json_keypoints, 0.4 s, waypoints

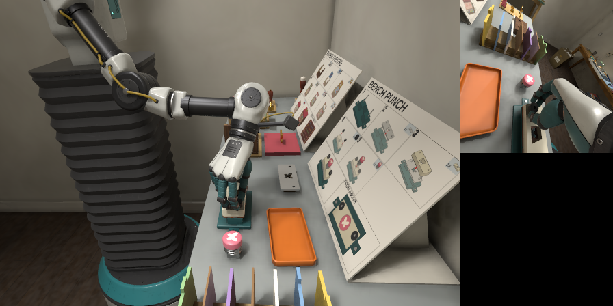R 429 -493 70, 0 0 -100, -55 -83 0, 17, tips 15 32 124, 24 63 125, 6 63 125, -10 40 62, -21 39 56. Base. Camera 439 -999 460, -3 88 -47, 100 0 -7
{"arm": {"points": [428.9, -493.7, 190.5, 438.9, -478.1, 70.5, 418.6, -508.8, 70.4], "thumb": [14.9, 31.5, 124.1], "index": [23.7, 63.4, 125.2], "middle": [5.9, 63.1, 124.9], "ring": [-9.9, 39.8, 62.5], "little": [-20.6, 39.0, 56.4]}, "base": [0.0, 0.0, 0.000]}

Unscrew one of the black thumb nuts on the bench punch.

{"arm": {"points": [426.5, -494.0, 190.6, 423.9, -484.0, 70.6, 429.6, -504.6, 70.7], "thumb": [15.5, 44.7, 120.1], "index": [22.7, 57.1, 123.1], "middle": [6.1, 56.2, 122.9], "ring": [-9.8, 39.9, 58.4], "little": [-20.7, 39.6, 53.4]}, "base": [-0.1, -0.1, 0.000]}
